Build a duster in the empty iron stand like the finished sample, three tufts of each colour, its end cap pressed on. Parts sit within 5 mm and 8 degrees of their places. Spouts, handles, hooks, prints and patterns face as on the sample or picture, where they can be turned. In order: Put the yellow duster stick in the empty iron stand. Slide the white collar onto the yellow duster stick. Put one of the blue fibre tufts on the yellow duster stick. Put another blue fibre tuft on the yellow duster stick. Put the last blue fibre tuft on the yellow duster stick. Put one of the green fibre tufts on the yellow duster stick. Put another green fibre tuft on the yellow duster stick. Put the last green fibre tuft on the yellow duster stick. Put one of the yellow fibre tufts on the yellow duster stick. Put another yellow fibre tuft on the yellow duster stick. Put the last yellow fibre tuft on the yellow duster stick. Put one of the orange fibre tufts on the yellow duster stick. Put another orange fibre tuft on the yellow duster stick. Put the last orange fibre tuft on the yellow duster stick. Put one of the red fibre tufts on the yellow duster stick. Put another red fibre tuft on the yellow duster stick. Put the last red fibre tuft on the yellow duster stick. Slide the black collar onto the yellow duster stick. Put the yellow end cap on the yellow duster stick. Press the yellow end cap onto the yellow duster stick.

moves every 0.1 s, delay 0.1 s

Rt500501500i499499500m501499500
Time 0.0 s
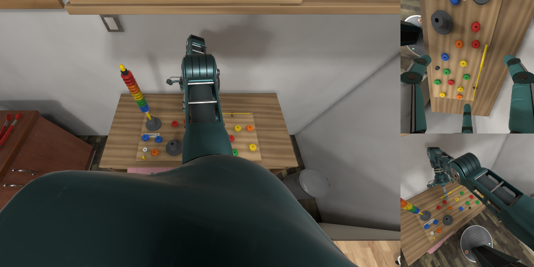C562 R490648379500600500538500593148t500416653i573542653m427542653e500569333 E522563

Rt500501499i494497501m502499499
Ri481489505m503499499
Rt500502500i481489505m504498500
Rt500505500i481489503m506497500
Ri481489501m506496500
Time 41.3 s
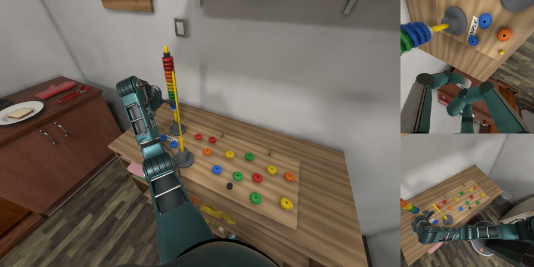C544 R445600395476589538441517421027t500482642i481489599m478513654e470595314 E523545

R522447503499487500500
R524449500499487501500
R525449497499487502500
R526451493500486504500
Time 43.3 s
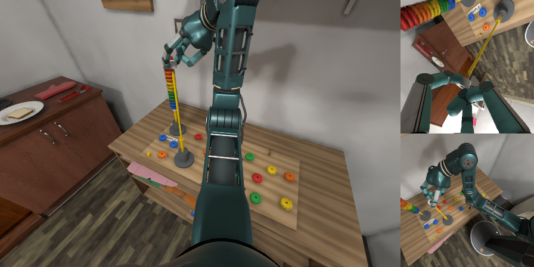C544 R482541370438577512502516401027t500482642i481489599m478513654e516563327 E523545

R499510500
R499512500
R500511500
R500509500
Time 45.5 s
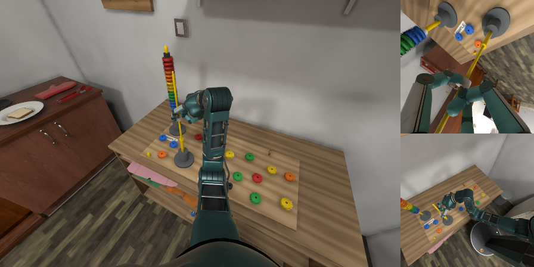C544 R482597369441576525476514404027t500482642i481489599m478513654e510615311 E523545

R500551499499508500500
R500544499500507500500
R499531499500505500500
R499520499500503500500
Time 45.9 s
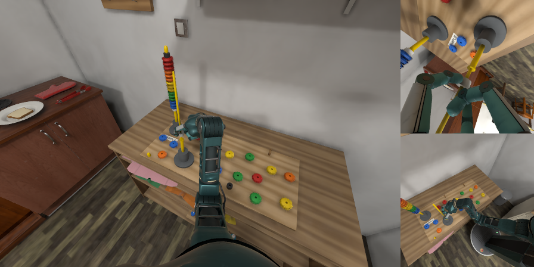C544 R482618369443576531466512407027t500482642i481489599m478513654e507630297 E523545

R500509500
hold
hold
hold
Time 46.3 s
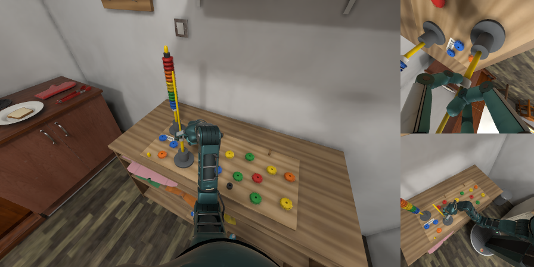C544 R481624369444576532463512408027t500482642i481489599m478513654e506633292 E523545

Rt500491503m494503501
Rt500487507
Rt500486506m496502499
Rt500489503m496502499
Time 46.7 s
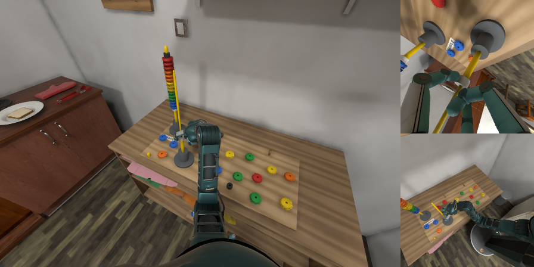C544 R481623369444576532463512408037t500472647i481489599m474515655e506633293 E523545

Rt500492501m496502499
Rt500493500m495503500
Rt500494499m494503500
Rt500495499m494503500
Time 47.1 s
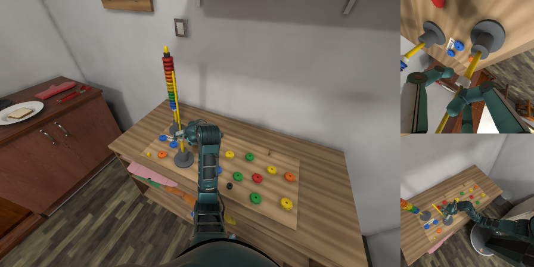C544 R481623369444576532463512408047t500461649i481489599m469518654e506633293 E523545

Rt500495499m494503500
Rt500496499m494503500
Rt500497499m494503500
Rm494503500
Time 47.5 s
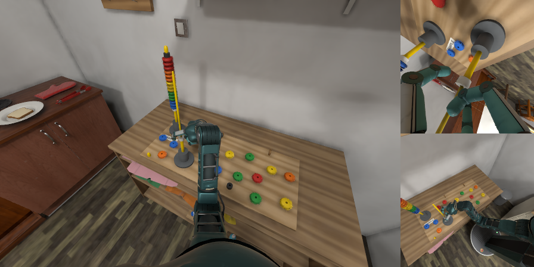C544 R481623369444576532463512408056t500456647i481489599m463522654e506633293 E523545

R501500499t500500499m494503499
R505496494501500501500m495503499
R510490489502501501500m495503499
R514475488505502500500t500501499m495503499
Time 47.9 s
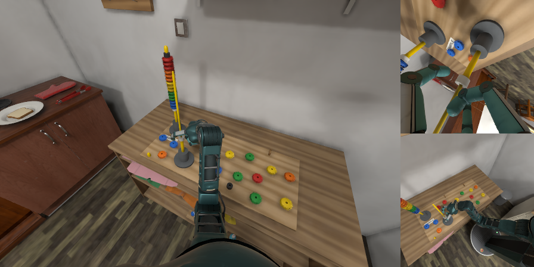C544 R483622367443575533463513408061t500455646i481489599m456525653e507634292 E523545

R514461490507502500500
R512450495509502500500
R508447499511502500500
R505444502511503500500
